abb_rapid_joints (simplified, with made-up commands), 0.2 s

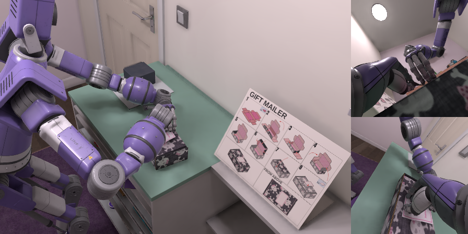R joints 66 53 -47 110 89 -68 -44, 439 -142 878, 3 3 -100, 11 99 3, 17, tips 15 31 124, 21 63 125, 4 63 125, -13 64 121. L joints 75 3 -54 34 -32 80 68, 504 -125 887, -16 -89 -42, 7 41 -91, 0, tips 15 -41 124, 21 -52 124, 4 -52 125, -13 -46 122. Torso joints 423. Base. Camera 152 -1115 1817, 28 72 -64, 93 -36 1
T_ROB_R: MoveAbsJ [65.9,53.5,-46.5,109.6,88.8,-67.9,-44.1], v10, fine, tool0;
T_ROB_R: g_MoveTo 16.6;
T_ROB_R: Set_thumb [15.4,31.2,124.3];
T_ROB_R: Set_index [21.0,62.7,125.5];
T_ROB_R: Set_middle [4.0,62.9,125.2];
T_ROB_R: Set_ring [-12.6,63.6,121.5];
T_ROB_L: MoveAbsJ [74.7,3.0,-54.1,33.7,-32.0,79.9,67.8], v10, fine, tool0;
T_ROB_L: g_MoveTo 0.0;
T_ROB_L: Set_thumb [14.6,-40.5,123.9];
T_ROB_L: Set_index [20.8,-51.9,124.4];
T_ROB_L: Set_middle [4.3,-51.6,125.3];
T_ROB_L: Set_ring [-12.6,-46.5,122.0];
Set_torso [423.4];
Set_base [0.0,0.0,0.0];

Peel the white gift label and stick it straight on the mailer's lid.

T_ROB_R: MoveAbsJ [65.4,53.1,-46.8,108.6,88.7,-67.6,-44.9], v20, fine, tool0;
T_ROB_R: g_MoveTo 17.1;
T_ROB_R: Set_thumb [14.4,31.2,124.3];
T_ROB_R: Set_index [21.0,63.0,125.0];
T_ROB_R: Set_middle [4.0,62.9,125.5];
T_ROB_R: Set_ring [-13.4,68.1,123.1];
T_ROB_L: MoveAbsJ [74.3,3.5,-54.1,35.3,-32.1,79.1,68.3], v40, fine, tool0;
T_ROB_L: g_MoveTo 0.5;
T_ROB_L: Set_thumb [14.0,-40.0,123.9];
T_ROB_L: Set_index [21.3,-52.4,124.4];
T_ROB_L: Set_middle [4.3,-51.7,125.3];
T_ROB_L: Set_ring [-12.6,-46.4,122.0];
Set_base [-0.1,-0.1,0.0];
